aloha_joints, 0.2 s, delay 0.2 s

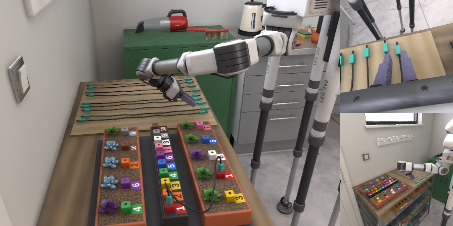R joints -35 97 108 106 49 102 128, 542 -83 63, -74 20 -64, 25 97 1, 18. Torso joints 676. Base. Camera 1016 884 609, -32 -81 -48, -93 37 -1
[-0.611, 1.687, 1.893, 1.842, 0.854, 1.776, 2.231, 0.16, 0.676, 0.000, 0.000, 0.000]

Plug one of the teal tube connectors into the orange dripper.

[-0.619, 1.679, 1.902, 1.861, 0.871, 1.762, 2.227, 0.16, 0.676, 0.000, 0.000, 0.000]
